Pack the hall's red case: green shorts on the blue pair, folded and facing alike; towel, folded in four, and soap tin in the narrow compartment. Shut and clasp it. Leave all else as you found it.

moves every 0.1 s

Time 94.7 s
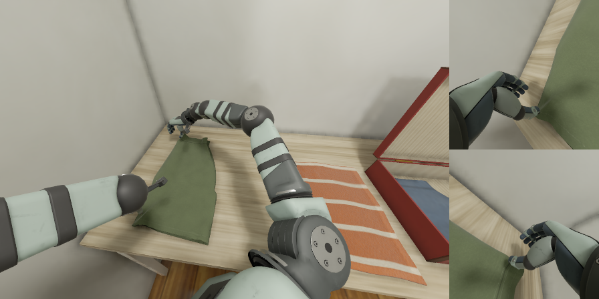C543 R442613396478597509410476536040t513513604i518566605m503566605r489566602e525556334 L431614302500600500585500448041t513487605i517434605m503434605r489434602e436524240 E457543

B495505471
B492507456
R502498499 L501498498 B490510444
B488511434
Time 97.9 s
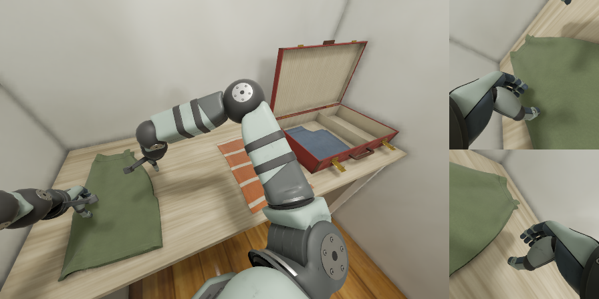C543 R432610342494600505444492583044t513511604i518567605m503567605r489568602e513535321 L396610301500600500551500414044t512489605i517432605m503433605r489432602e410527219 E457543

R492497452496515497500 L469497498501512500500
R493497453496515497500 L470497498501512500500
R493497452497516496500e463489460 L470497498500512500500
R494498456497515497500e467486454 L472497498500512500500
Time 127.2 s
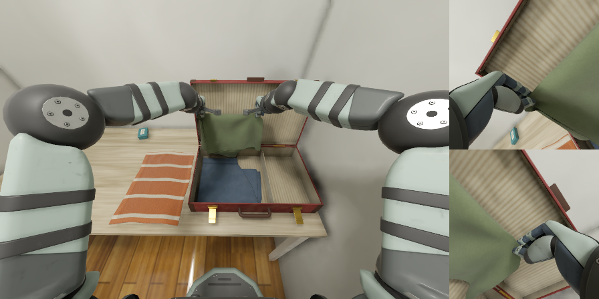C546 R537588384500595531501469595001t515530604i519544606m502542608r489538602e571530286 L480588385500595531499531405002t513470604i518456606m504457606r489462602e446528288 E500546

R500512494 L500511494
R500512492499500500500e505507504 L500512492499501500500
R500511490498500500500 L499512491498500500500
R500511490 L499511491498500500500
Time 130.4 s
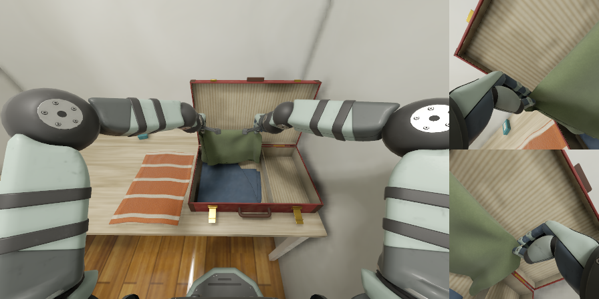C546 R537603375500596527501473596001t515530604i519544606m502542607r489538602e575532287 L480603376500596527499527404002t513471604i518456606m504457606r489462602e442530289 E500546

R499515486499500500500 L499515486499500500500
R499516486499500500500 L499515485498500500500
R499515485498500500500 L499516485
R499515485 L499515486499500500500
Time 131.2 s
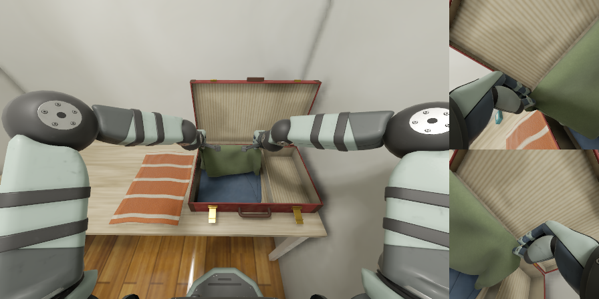C546 R537616363500598519502481598001t515530604i519544606m502542607r489538602e577534287 L480616364500598519499519402001t513471604i518456606m504458606r489462602e441531290 E500546

R500511482495500500500 L500511482495500500500
R500511480495500500500 L500511481495500500500
R500511480494500500500 L500511480494500500500
R499511480494500500500 L500511479494500500500
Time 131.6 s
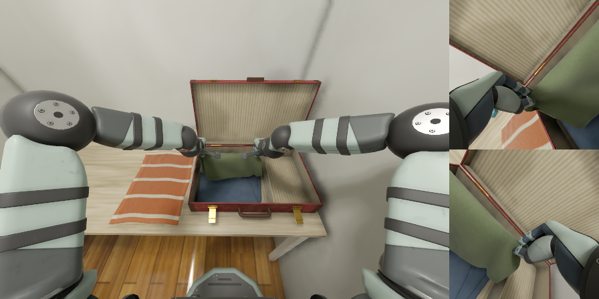C546 R537621356500599512502488599001t515530604i519544606m502542607r489538602e578534287 L480621356500599511498511401001t513471604i518456606m504458606r489462602e440531290 E500546

R499511479494500500500 L500511480494500500500
R499511480494500500500 L499511480494500500500
R500512482494500500500 L499512481494500500500
R500513483493500500500e504507503 L500513483493500499500t505460476
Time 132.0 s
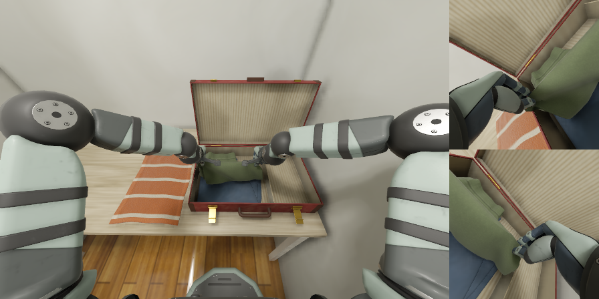C546 R537626348500600503502497600001t515530604i519544606m502542607r489538602e578534287 L479626348500600503498503400001t513471604i518457606m504458605r489462602e440531290 E500546

R500513484492500500500 L500514485493500500500
R499514485492500500500 L500514485493500500500
R499514485493500500500 L500514484493500500500
R499514484493500500500 L499513484492500500500
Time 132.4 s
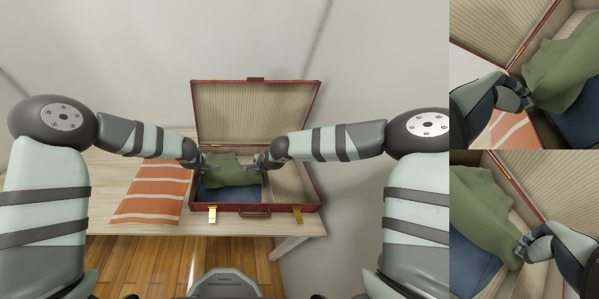C546 R536632341500600492502508600001t515530604i519544606m502542607r489538602e579537288 L479632342500600492498492400001t513471605i518457606m504458605r489462602e439533291 E500546

R500513484493500500500 L499513484492500500500
R500513484493500500500 L500514485493500500500
R500513485493500500500 L500514485493500500500
R500513485493500500500 L500513486493500500500
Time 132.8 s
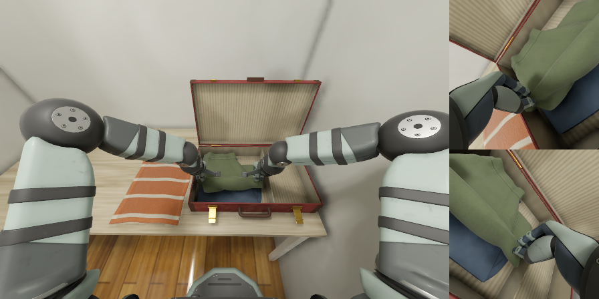C546 R536637336500599484502516599001t515530604i519544606m502542607r489538602e579539289 L479637337500599483498483401001t513471605i518457606m504458605r489462602e439535292 E500546

R499508490 L499508490
R499503495498500500500
hold
L500499499
hold
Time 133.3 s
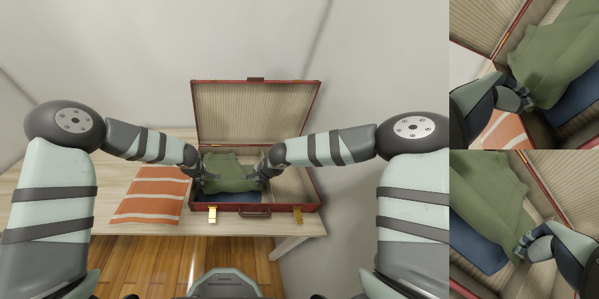C546 R536640333500598479502521598001t515530604i519544606m502542607r489538602e578540290 L479640334500598479498479402001t513471605i518457606m504458605r489462602e439536293 E500546

hold
R500499500
R500500500
hold
hold
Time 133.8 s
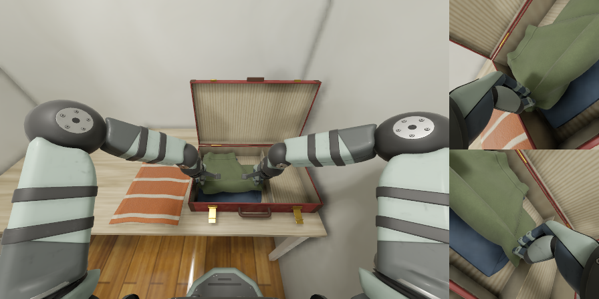C546 R536640333500598479502521598001t515530604i519544606m502542607r489538602e578540290 L479640334500598479498479402001t513471605i518457606m504458605r489462602e440536293 E500546

hold
R499499499
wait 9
R500502494498500501500 L499503494497500500500
R499505488496500501500 L499506488495500500500
R499508485494499500500 L499508485494500500500
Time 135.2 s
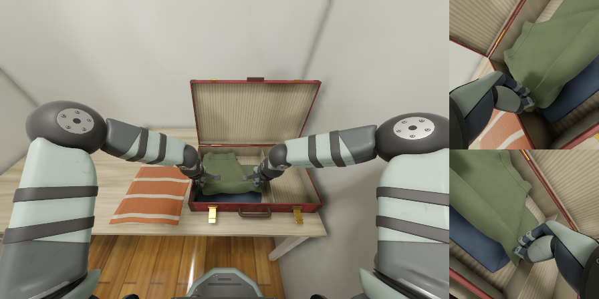C546 R536641331499597476502524597001t515530604i519544606m502542607r489538602e579540290 L479641331499597475498475403001t513471605i518457606m504458605r489462602e439536293 E500546

R499508485494499500500 L500508485494500500500
R499508486494500500500 L499508486494500499500e496508504
R499507486494500500500 L499508487494500499500e496508504
R499506488495500500500 L499507489496500500500e498507504
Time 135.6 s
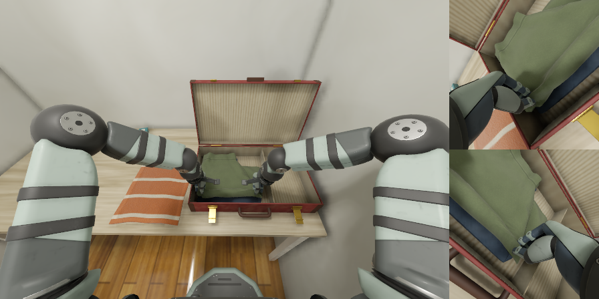C546 R536645325499595468501532595001t515530604i519544606m502542607r489538602e579542291 L479645326500594467498467406001t513471605i518457606m504458605r489462602e438538294 E500546

R500505491497500500500 L500506491497500500500e501505503
R500505493498500500500 L500505492497500500500e501505503
R500505493497500500500 L500505493497500500500
R500505493497500500500 L500505493498500500500
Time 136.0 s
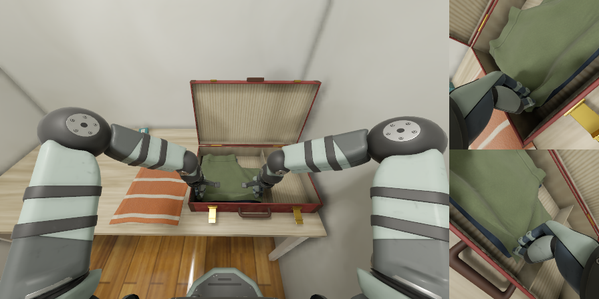C546 R536647322499593464501536593001t515530604i519544606m502542607r489538602e579543292 L479647323500593464498464407001t513471605i518457606m504458605r489462602e438540295 E500546

R500505494498500500500 L500505494498500500500
R500503495 L500503495
hold
hold
hold
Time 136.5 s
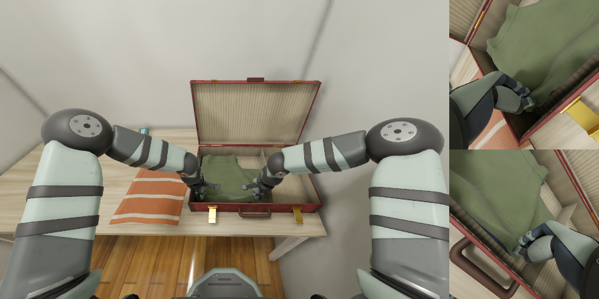C546 R536649321499593463501537593001t515530604i519544606m502542607r489538602e579544292 L479649322500593463498463407001t513471605i518457606m504458605r489462602e438541296 E500546

hold
Rt503535481i496476487m502487492r500502500 Lt504463480i497523488m501510494r500498501
R500499500t500519492i498492496m501499497r500507500 L499499500t502479491i499509495m500500497r499492501
Rt498499499i499507499m501511498r499515501 Lt500500499i500491500m500488500r500483501
R500499500t497491500i499513500m500515498r500515500 Lt499509500i499487500m502485501r499484500
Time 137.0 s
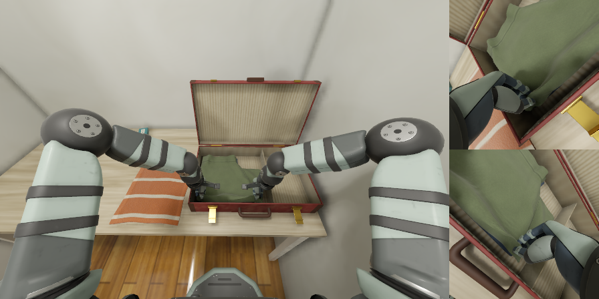C546 R536648321499593463501537593006t515530603i518549606m503548606r489547603e579544292 L479648322500593462498462407006t513470604i519452606m503452605r489451603e438541296 E500546

Rt496488501i499514499m501513498r501510500 L500500500t499511500i499484499m502486500r501488500
R500500500t497489501i499510499m501510499r501508499 Lt499511500i499489499r501493499
R500500500t499496501i500503499m500503500 Lt500504500i500496499m500497500
R500499500i500499500 L500499500t501500500i500501500
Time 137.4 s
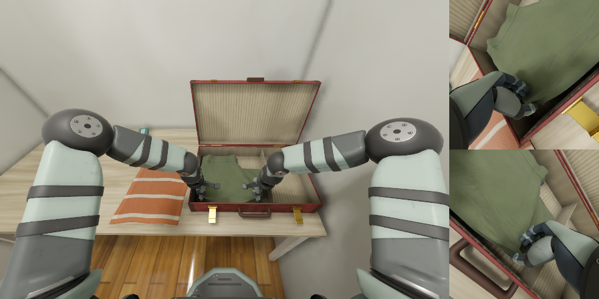C546 R536649322499593463501537593028t512519605i517559605m504559605r490557602e579544292 L479649322500593462498462407028t512481604i518440605m504441605r490442602e438541296 E500546

R500499500t501502500 L500499500500500501500t500498500
R500498501500501499500m500499500 L500498500t500494499i500500501r500503500
R500493502 L500492502501500500500t501489498i500502499m500501499
R499486503502500500500 L500486503502500500500t501487497i500504499m500503499r500504500
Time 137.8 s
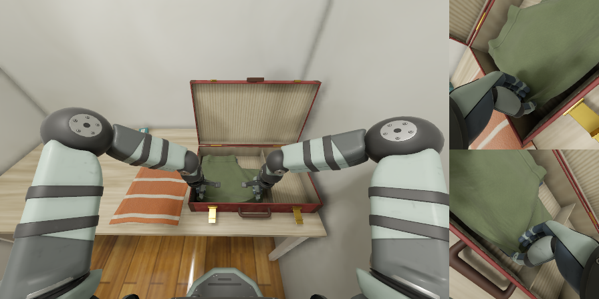C546 R536647322500593463502537593025t513521605i517558606m503558605r490558602e578543292 L479647323499593463499463407019t513474603i518443605m503442605r490444602e439540295 E500546

R499482503503500500500 L499483503503500500500t500503501i500501500m500501500r500498500
R500481502503500500500 L500481503503500500500m500500501
R500479500505500500500 L500478501505500500500
R500476498508500500500e507488489 L500475498508500500500
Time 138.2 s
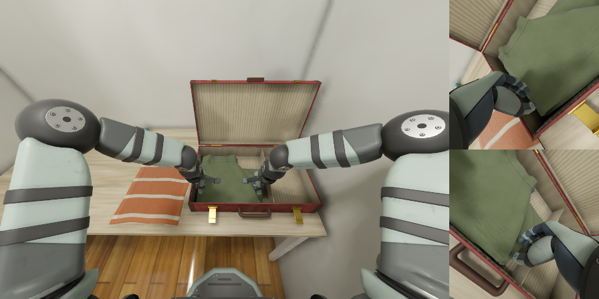C546 R536640324499595467502533595025t513521605i517558606m503558605r490558602e579538289 L479640325499594467499467406022t513477604i518443605m503443605r490442602e438535292 E500546

R500474496510500500500 L500473496510500500500
R500473495510500500500 L500473496510500500500
R500472494510500500500 L499472495510500500500
R499472493510500500500 L500472493510500500500
